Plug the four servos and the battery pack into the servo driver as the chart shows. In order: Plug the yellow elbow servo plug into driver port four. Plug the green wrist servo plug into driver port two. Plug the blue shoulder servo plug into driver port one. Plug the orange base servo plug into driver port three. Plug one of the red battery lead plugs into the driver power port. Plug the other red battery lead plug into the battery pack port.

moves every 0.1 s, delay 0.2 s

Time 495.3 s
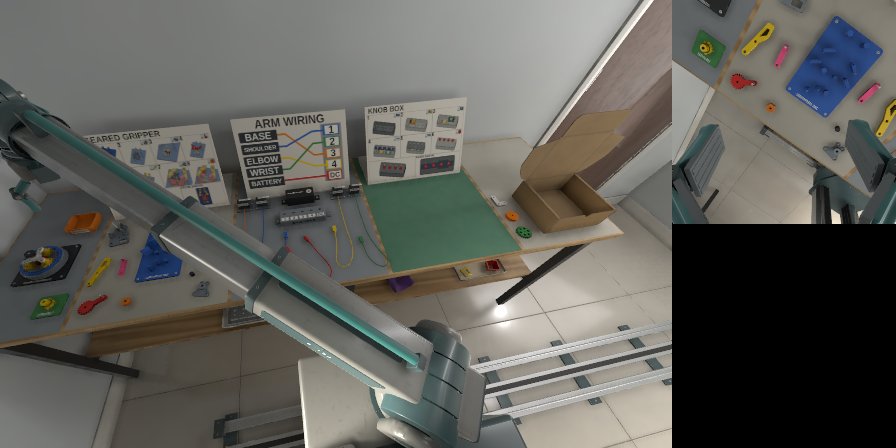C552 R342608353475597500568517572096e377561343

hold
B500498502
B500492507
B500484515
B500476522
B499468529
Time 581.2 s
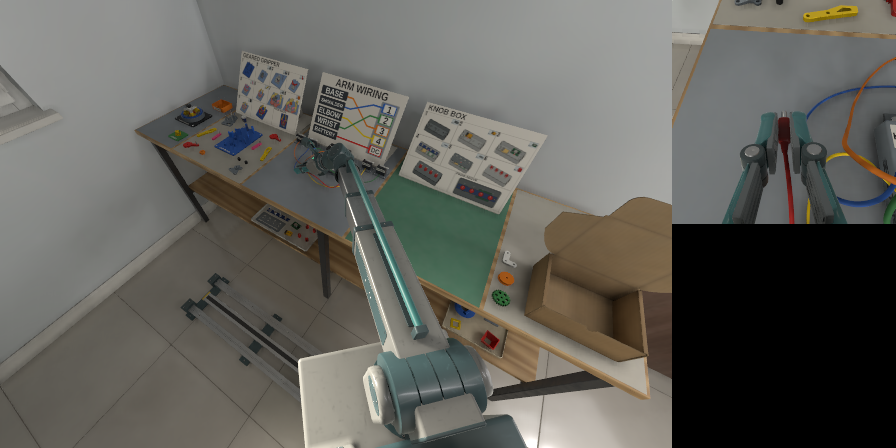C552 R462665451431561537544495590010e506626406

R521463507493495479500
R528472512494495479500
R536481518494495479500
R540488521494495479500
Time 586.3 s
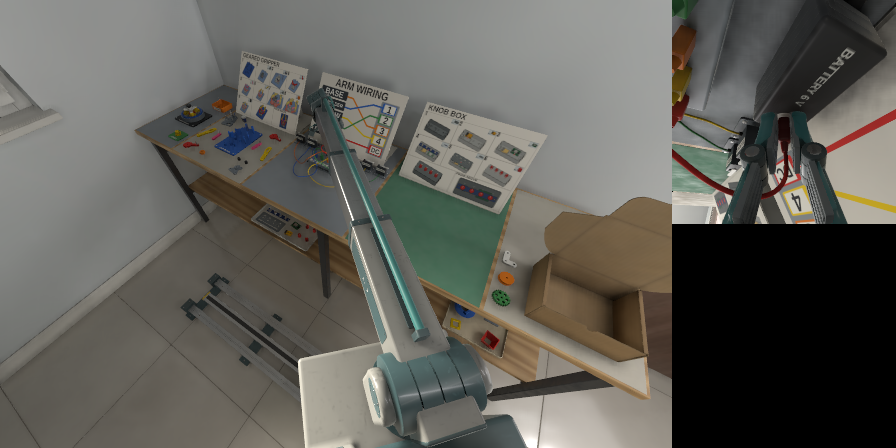C552 R507673491543590497505501600010e488621468

hold
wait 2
R499497500
R496493501
R490487502
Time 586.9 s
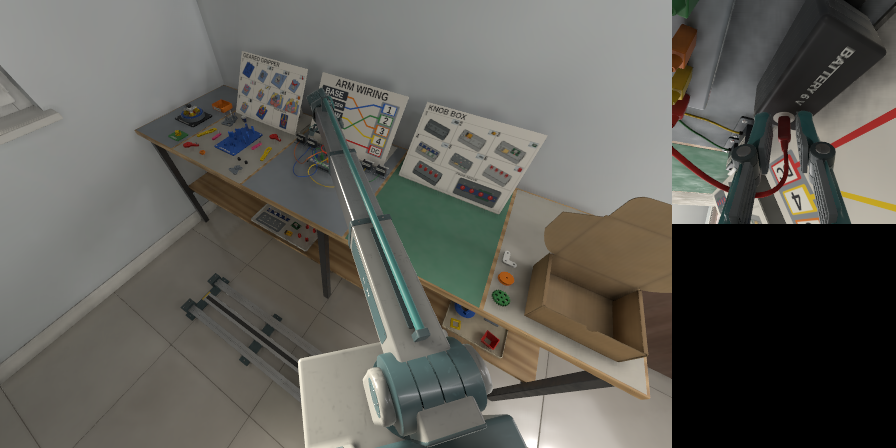C552 R507672491543590497505501600020e488621468

R483483504
R473482508
R465484512
R458488516
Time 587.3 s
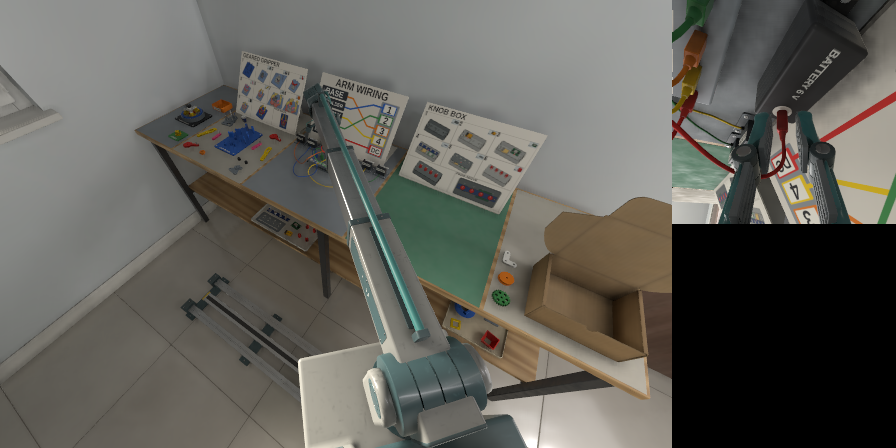C552 R501667492543590497505501600020e483616470

R455488519
R455484519
R457478518
R462474515
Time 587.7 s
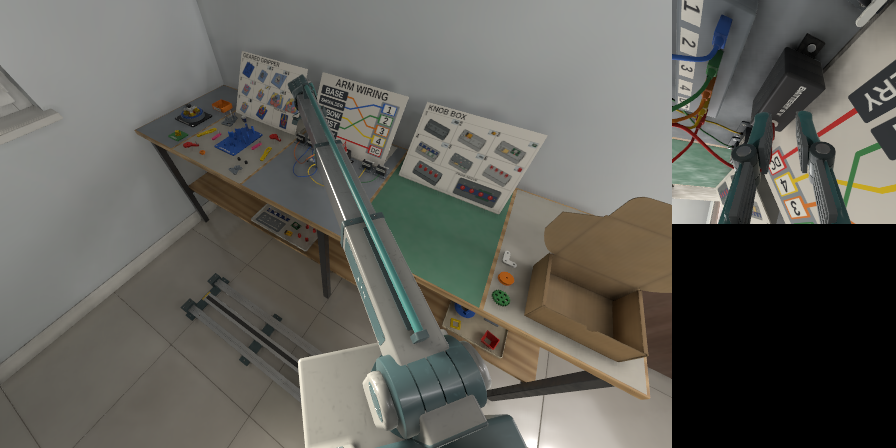C552 R485662499543590497505501600020e468611476

R468473513
R477478510
R484484506
R492492503
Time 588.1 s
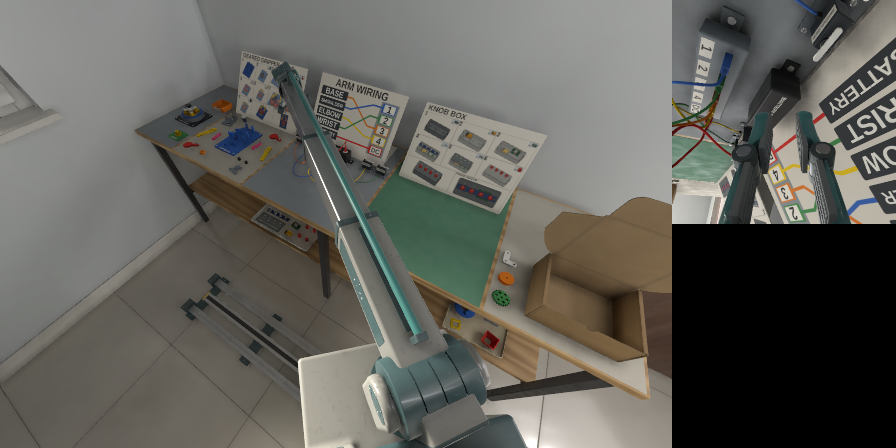C552 R473652504543590497505501600020e457603482

R497497501
hold
hold
hold
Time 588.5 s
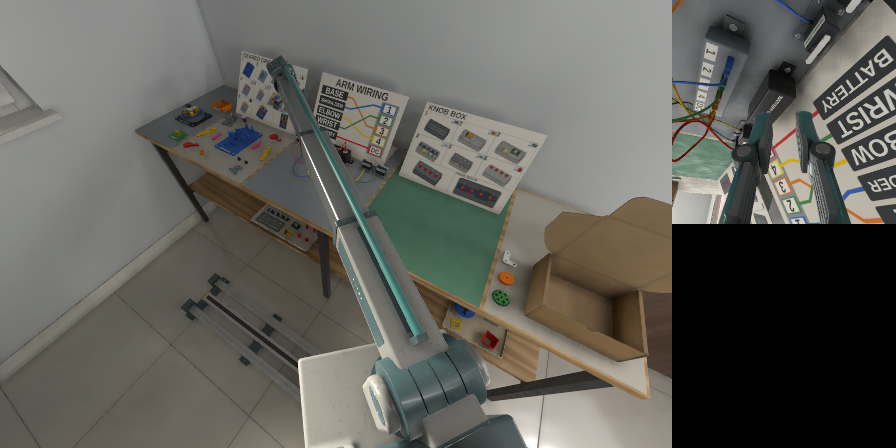C552 R471650504543590497505501600020e455601483

hold
hold
hold
hold
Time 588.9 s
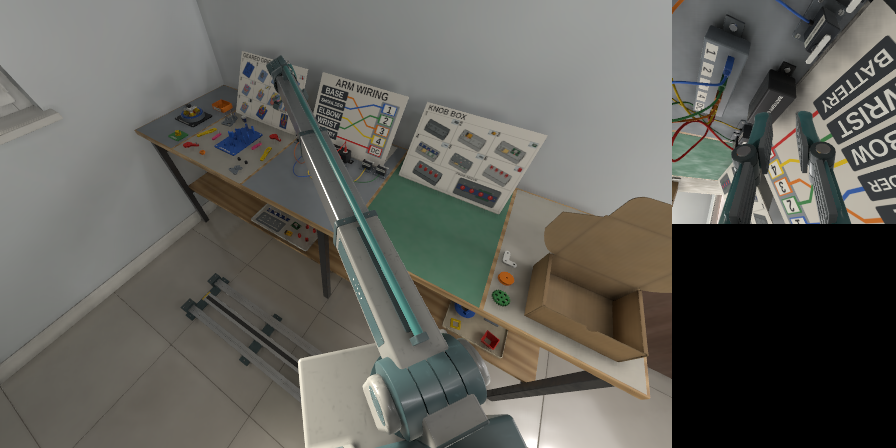C552 R471650504543590497505501600020e455601483

hold
hold
hold
hold
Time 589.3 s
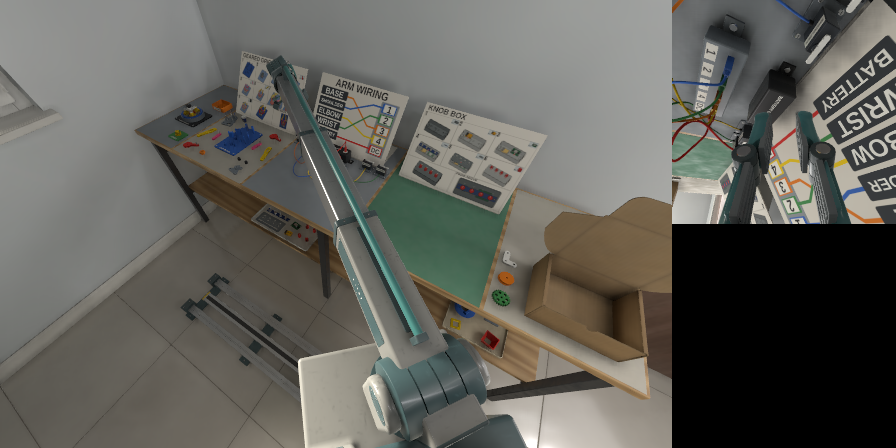C552 R471650504543590497505501600020e455601483

done
